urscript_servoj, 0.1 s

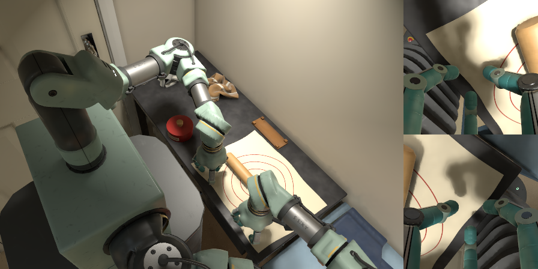R joints 80 43 -101 136 -139 100 63, 332 -168 878, 0 0 -100, -100 -1 0, 38, tips 0 -27 146, 24 13 147, -23 13 146. L joints 79 21 -99 126 -139 104 74, 337 48 876, 0 0 -100, 100 1 0, 37, tips 0 27 146, 23 -13 147, -23 -13 146. Torso joints 390. Base. Camera 32 -342 1732, 34 50 -80, 84 -55 2
servoj([1.3977, 0.7497, -1.7655, 2.3737, -2.4252, 1.7436, 1.1082]) # right
rq_move(187) # right
set_thumb([0.000, -0.027, 0.146]) # right
set_index([0.024, 0.013, 0.147]) # right
set_middle([-0.023, 0.013, 0.146]) # right
servoj([1.3759, 0.3736, -1.7263, 2.2072, -2.4232, 1.8101, 1.3002]) # left
rq_move(188) # left
set_thumb([0.000, 0.027, 0.146]) # left
set_index([0.023, -0.013, 0.147]) # left
set_middle([-0.023, -0.013, 0.146]) # left
set_torso([0.390])
set_base([0.000, 0.000, 0.0000])

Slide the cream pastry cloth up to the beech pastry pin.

servoj([1.3874, 0.7472, -1.7909, 2.3505, -2.4381, 1.7126, 1.1094]) # right
set_middle([-0.024, 0.013, 0.147]) # right
servoj([1.3559, 0.3724, -1.7427, 2.1868, -2.4434, 1.7925, 1.2948]) # left
rq_move(187) # left
set_index([0.023, -0.013, 0.146]) # left
set_middle([-0.024, -0.013, 0.146]) # left
set_base([0.000, 0.000, 0.0001])
